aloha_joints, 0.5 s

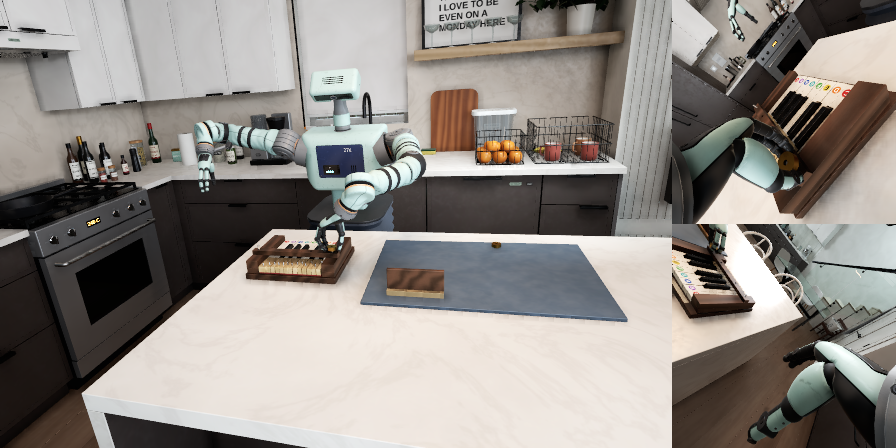R joints 135 119 -118 122 116 -70 33, 408 -392 1121, 0 0 -100, 97 25 0, 81, tips 13 -10 103, 20 89 104, 5 90 105. L joints 86 36 -65 45 146 -93 -44, 609 113 996, 0 0 -100, 8 100 0, 25, tips 12 -21 105, 20 -57 105, 4 -59 105. Torso joints 261. Base. Camera 1672 481 1450, -90 -30 -33, -29 95 -8
[1.495, 0.632, -1.133, 0.794, 2.552, -1.631, -0.773, 0.31, 0.012, -0.021, 0.105, 0.020, -0.057, 0.105, 0.004, -0.059, 0.105, 2.354, 2.084, -2.054, 2.134, 2.024, -1.223, 0.572, 1.00, 0.013, -0.010, 0.103, 0.020, 0.089, 0.104, 0.005, 0.090, 0.105, 0.261, 0.000, 0.000, 0.000]

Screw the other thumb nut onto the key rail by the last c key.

[1.495, 0.631, -1.133, 0.793, 2.553, -1.631, -0.774, 0.43, 0.013, -0.015, 0.105, 0.020, -0.062, 0.105, 0.005, -0.063, 0.105, 2.354, 2.084, -2.054, 2.133, 2.024, -1.222, 0.571, 1.00, 0.012, -0.010, 0.103, 0.020, 0.089, 0.104, 0.006, 0.090, 0.105, 0.261, 0.000, 0.000, 0.000]
